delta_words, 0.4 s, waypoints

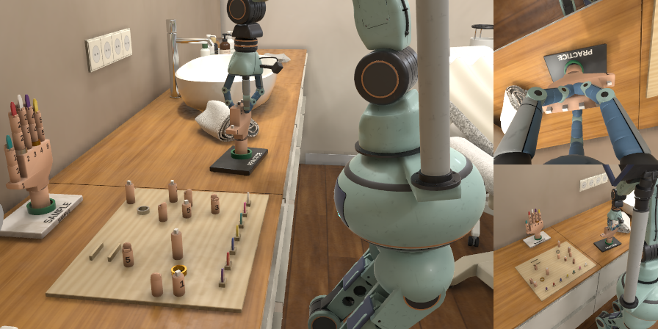R -8 328 1259, -2 100 0, -85 -2 -52, 15, tips 0 -9 143, 6 -2 145, -26 18 146. Base. Camera 482, 0 36 93, 100 1 0

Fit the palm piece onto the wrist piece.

R down 2 tipaway 0 open 21t500528479i460482456m543471466 B500500500
